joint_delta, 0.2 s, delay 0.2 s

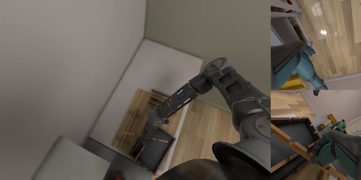R joints 47 45 -115 110 70 -29 -77, 175 -87 119, 16 13 -98, -70 71 -2, 7, tips 15 35 125, 24 57 126, 6 56 125, -10 42 58. L joints -53 16 -68 88 -33 -92 43, -337 129 158, -62 72 -32, -32 13 94, 96, tips 15 12 123, 21 -106 124, 4 -106 125, -13 -107 122. Torso joints 681. Base. Head -35 69. Camera 206 -32 969, 30 -21 -93, -57 -82 0

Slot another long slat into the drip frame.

R343570610547221537791493t501509497i499496499m500497498r500500500 Li500500500m500500500 B500500500 E501500
